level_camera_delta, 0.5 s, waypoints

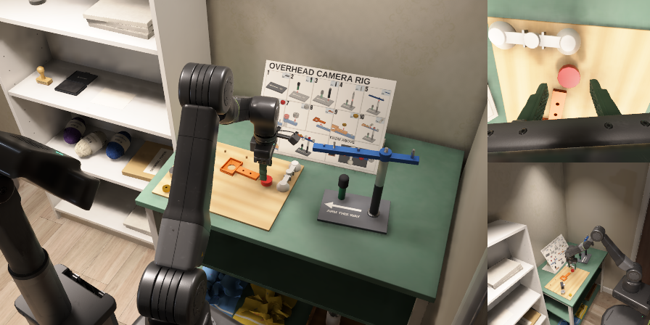R 34 1070 1149, 0 100 0, -27 0 -96, 57. Camera 1143, -2 67 74, 100 3 0

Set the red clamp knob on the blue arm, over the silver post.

R501545499500501500500
